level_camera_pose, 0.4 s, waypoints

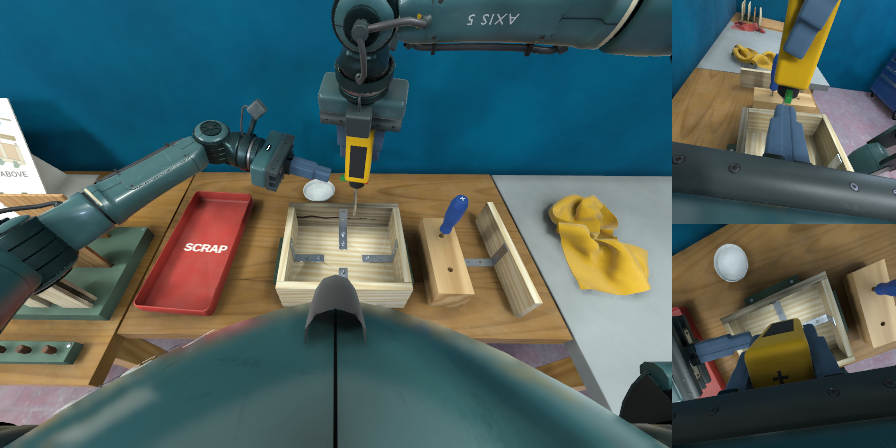R 40 276 372, 4 97 24, 98 0 -20, 42. L -23 338 383, 96 21 -18, -19 1 -98, 0. Base. Head 0 52. Camera 1343, 0 79 62, 100 0 0
R510569343504597524598500480042 L494584346596521482481501402000 B500500500 E500500

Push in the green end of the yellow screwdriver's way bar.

R510569343504597525598501481032 L497584345596522483482501402000
